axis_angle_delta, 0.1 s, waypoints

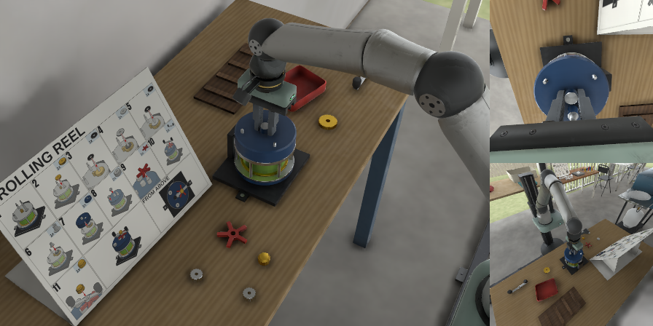R 630 -65 136, 0 0 -100, 100 0 0, 21. Camera 195 784 1056, 34 -59 -74, -87 -50 1

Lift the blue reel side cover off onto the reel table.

position: 0.0 0.0 3.0; rotation: 0.06 -0.07 1.00 0.9; gripper: 0.0
